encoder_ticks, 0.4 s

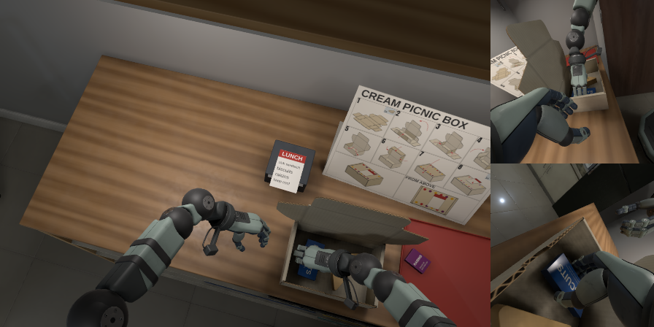R joints 112 7 32 84 -4 -20 -85, 536 11 884, 13 -1 -99, 4 100 0, 47, tips 13 14 105, 17 77 107, 3 71 106, -11 71 102. L joints 125 35 27 83 -3 -54 -59, 520 173 998, -37 -21 -91, -50 87 0, 37, tips 13 -15 104, 18 -64 105, 3 -64 105, -10 -64 102. Torso joints 736. Base. Camera 353 148 1952, 36 9 -93, 25 -97 0
3324,2130,2411,3002,1999,1815,1081,47,13,14,105,17,77,107,3,71,106,-11,71,102,3468,2445,2354,2989,2018,1433,1375,37,13,-15,104,18,-64,105,3,-64,105,-10,-64,102,736,0,0,2048

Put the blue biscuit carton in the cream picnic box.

3315,2128,2408,2998,1996,1821,1078,50,13,13,105,17,79,107,3,72,106,-11,72,102,3468,2445,2354,2989,2018,1433,1375,37,13,-15,104,18,-64,105,3,-64,105,-10,-64,102,736,0,0,2048
